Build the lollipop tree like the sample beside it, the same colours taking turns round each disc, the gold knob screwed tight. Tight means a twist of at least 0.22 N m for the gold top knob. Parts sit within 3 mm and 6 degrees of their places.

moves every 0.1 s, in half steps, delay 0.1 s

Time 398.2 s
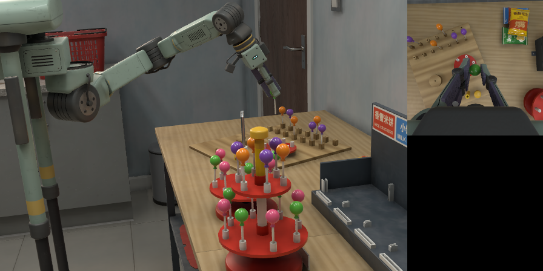C517 R546583628549587507514500401022e457559687

R456498397498518500500
R456500397498518502500e534494469
R458502397500518502500e537496466
R458504395500518500500
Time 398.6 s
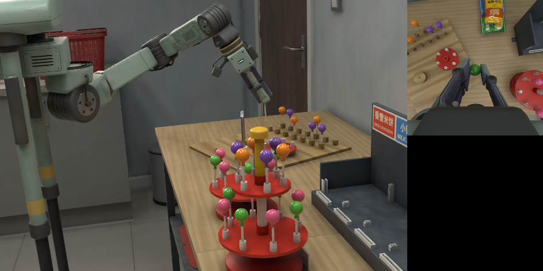C517 R537582607550587501501500400022e463557681

R456506397500518500500
R456510399498518500500
R458514399498518500500
R458518399498520500500
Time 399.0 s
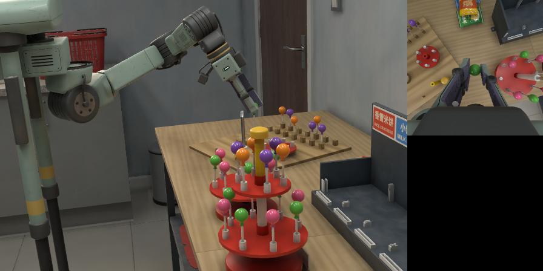C517 R527583585549587495489501401022e471554672

R462522411500516500500
R466532422500514500500
R478536449500510500500
R490540475e515524490
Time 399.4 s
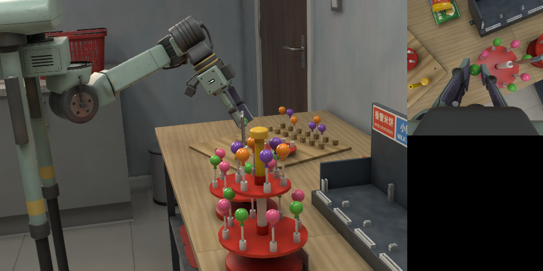C517 R519588566549587489477501403022e478552661

R497530496
hold
R500502502
hold
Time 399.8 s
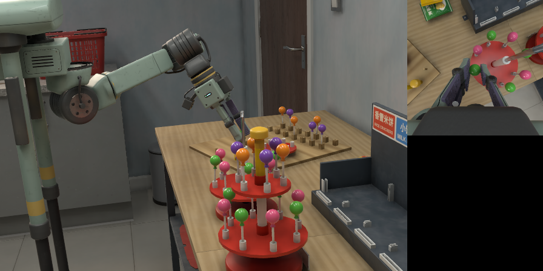C517 R518595563548587488475500403022e480556660

hold
R500510500503500504500
R500522500505500505500
R500530500
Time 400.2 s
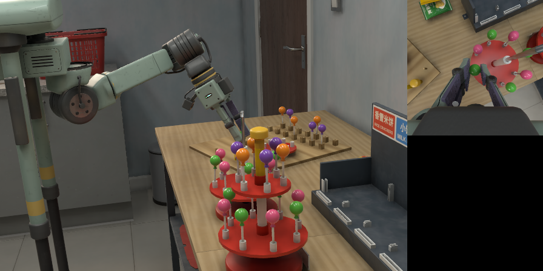C517 R518596563547588489475501403022e480556659

R500530500502500502500
R500528500500500502500
R500524500
R500514500
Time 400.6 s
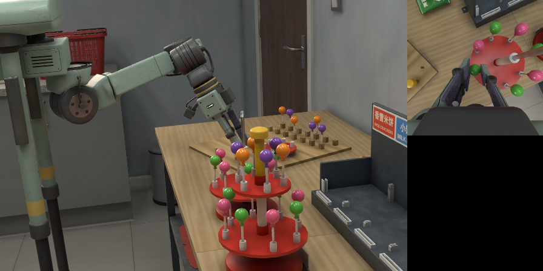C517 R518602563545589490475502403022e481558659

hold
hold
hold
R500500500500500500510
R500500500500500500509
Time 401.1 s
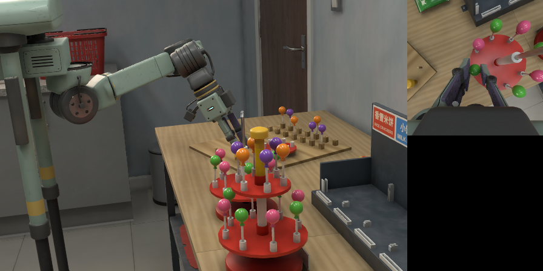C517 R518603563545589490475502403022e482559659

hold
hold
R500490500
R500470500
